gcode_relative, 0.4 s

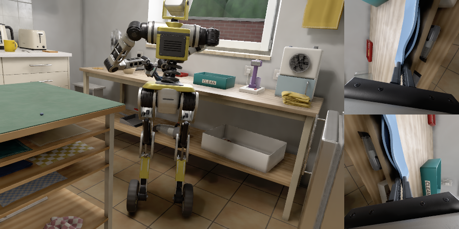R 448 -29 829, 67 -42 -61, 51 -32 80, 6. L 531 104 829, 67 -42 -61, -52 32 -79, 6. Base. Camera -1522 -3 1121, 96 -2 -28, 1 -100 8

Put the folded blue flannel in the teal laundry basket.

T1 G91 G1 X2.3 Y-6.0 Z32.6 A4.9 B7.8 C3.9 S7.4
T2 G91 G1 X-6.7 Y-1.8 Z32.7 A5.0 B7.9 C4.1 S6.7
